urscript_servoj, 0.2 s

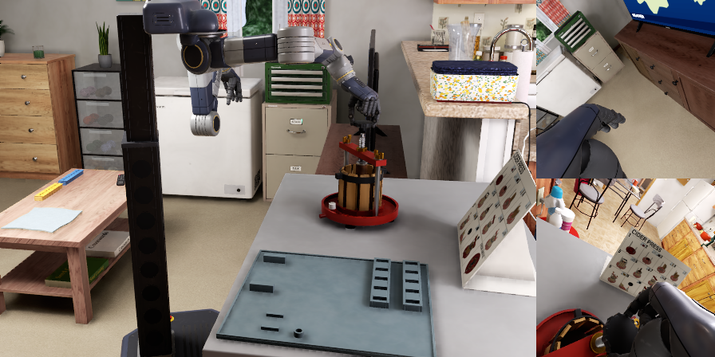R joints 40 97 -98 96 59 -84 97, 552 -222 304, 0 0 -100, 79 -61 0, 33, tips 14 12 124, 14 74 125, 6 45 62, -10 43 56, -22 42 51. L joints 45 9 18 134 0 -111 -1, 238 450 255, 0 -9 -100, -48 -87 8, 96, tips 15 12 123, 21 -106 124, 4 -106 125, -13 -107 122, -28 -104 102. Torso joints 698. Base. Camera -34 -1899 715, 16 93 -32, 98 -17 -1
servoj([0.7064, 1.6926, -1.7038, 1.6721, 1.0289, -1.4740, 1.6861]) # right
rq_move(168) # right
set_thumb([0.014, 0.012, 0.124]) # right
set_index([0.014, 0.074, 0.125]) # right
set_middle([0.006, 0.045, 0.062]) # right
set_ring([-0.010, 0.043, 0.056]) # right
set_little([-0.022, 0.042, 0.051]) # right
servoj([0.7895, 0.1555, 0.3063, 2.3467, 0.0065, -1.9341, -0.0146]) # left
rq_move(0) # left
set_thumb([0.015, 0.012, 0.123]) # left
set_index([0.021, -0.106, 0.124]) # left
set_middle([0.004, -0.106, 0.125]) # left
set_ring([-0.013, -0.107, 0.122]) # left
set_little([-0.028, -0.104, 0.102]) # left
set_torso([0.698])
set_base([0.000, 0.000, 0.0000])

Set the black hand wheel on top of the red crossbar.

servoj([0.7051, 1.6848, -1.7101, 1.6710, 1.0205, -1.4703, 1.6900]) # right
rq_move(208) # right
set_thumb([0.016, 0.039, 0.119]) # right
set_index([0.018, 0.048, 0.118]) # right
set_ring([-0.011, 0.043, 0.055]) # right
set_base([0.000, 0.000, -0.0005])
